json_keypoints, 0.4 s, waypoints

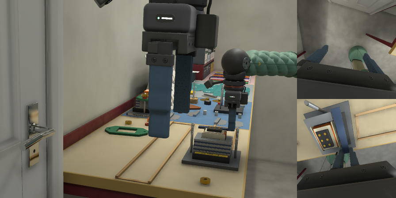R 571 -338 106, -3 0 -100, 0 -100 0, 18. L 605 469 321, 0 0 -100, 0 -100 0, 110. Base. Camera 518 893 422, 26 -95 -19, -96 -27 4
{"right": {"points": [573.8, -338.8, 225.5, 570.6, -319.3, 105.6, 570.5, -357.4, 105.5]}, "left": {"points": [605.4, 469.2, 441.0, 605.2, 404.1, 321.1, 605.2, 534.1, 321.0]}, "base": [0.0, 0.0, 0.000]}

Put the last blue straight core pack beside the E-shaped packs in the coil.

{"right": {"points": [572.5, -334.1, 209.7, 570.3, -324.6, 89.7, 570.2, -344.6, 89.8]}, "left": {"points": [605.5, 469.2, 441.0, 605.3, 404.2, 321.0, 605.2, 534.2, 321.0]}}
